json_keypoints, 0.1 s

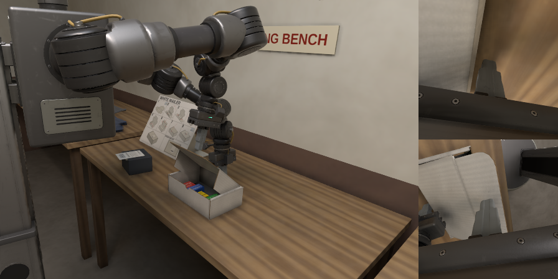R 446 -28 240, -25 -4 -97, -96 -15 25, 0. L 604 36 50, 1 -13 -99, 99 15 -1, 0. Base. Camera -41 -848 583, 51 80 -32, 85 -53 4
{"right": {"points": [475.9, -23.8, 356.3, 455.7, -26.9, 237.6, 436.5, -29.9, 242.7]}, "left": {"points": [601.9, 51.3, 169.0, 613.6, 37.0, 49.9, 593.8, 34.0, 50.1]}, "base": [0.0, 0.0, 0.000]}

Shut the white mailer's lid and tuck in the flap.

{"right": {"points": [463.6, 1.0, 361.5, 444.6, -1.8, 242.6, 425.4, -4.8, 247.4]}, "left": {"points": [602.4, 46.5, 168.6, 615.5, 31.3, 49.8, 595.0, 28.2, 49.8]}, "base": [0.1, 0.0, 0.000]}
